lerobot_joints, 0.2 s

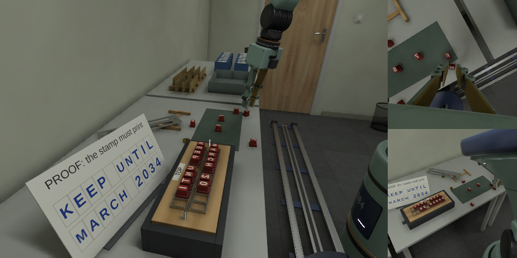R joints 44 27 131 18 12 -23, 485 -408 67, 17 -7 -98, -61 -79 -5, 27. Torso joints 37. Base. Camera 512 624 413, 18 -88 -43, -98 -21 3
{"j1.pos": 43.9, "j2.pos": 27.5, "j3.pos": 131.1, "j4.pos": 17.9, "j5.pos": 12.2, "j6.pos": -23.1, "grip.pos": 16, "t1.pos": 37.5, "forward.pos": 0.0, "left.pos": 0.0, "turn_left.pos": 0.0}

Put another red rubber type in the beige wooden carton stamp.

{"j1.pos": 42.8, "j2.pos": 28.0, "j3.pos": 131.7, "j4.pos": 10.6, "j5.pos": 10.4, "j6.pos": -14.7, "grip.pos": 16, "t1.pos": 37.5, "forward.pos": 0.0, "left.pos": 0.1, "turn_left.pos": 0.0}
